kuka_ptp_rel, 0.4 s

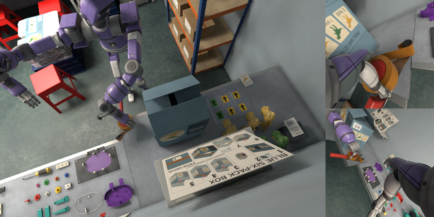R joints 123 71 -56 79 105 -91 -33, 501 -399 1239, 17 0 -98, 70 71 12, 96, tips 15 -36 106, 21 130 107, 4 130 108, -13 131 104. L joints 106 0 -100 56 54 -92 114, 618 18 884, -1 1 -100, -60 -80 0, 96, tips 17 10 123, 22 -112 120, 5 -107 126, -12 -105 122. Torso joints 436. Base. Camera 1006 321 2097, -35 -2 -94, 14 99 -8

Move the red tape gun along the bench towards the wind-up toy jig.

R: PTP_REL {A1 0.26, A2 -0.07, A3 0.10, A4 -0.03, A5 -0.05, A6 -0.21, A7 0.10}
L: PTP_REL {A1 -6.23, A2 -2.06, A3 3.31, A4 -6.44, A5 -6.51, A6 2.45, A7 -3.64}
L: GRIP(89.0)
SET_torso({t1 -1.1})
